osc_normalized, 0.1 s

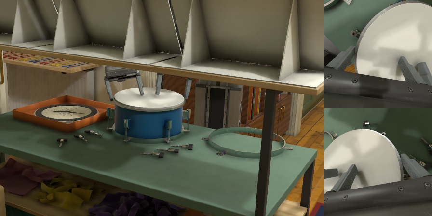R 475 -256 966, 52 42 -74, 49 -86 -15, 101. L 396 -105 964, 21 -8 -97, 49 -85 18, 101. Base. Camera 2031 296 1386, -93 -25 -27, -27 96 3

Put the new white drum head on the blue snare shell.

[-0.001, -0.005, -0.013, 0.016, -0.023, 0.005, -0.82, -0.001, 0.000, -0.013, 0.014, -0.010, -0.005, -0.81, 0.000, 0.000, 0.000]
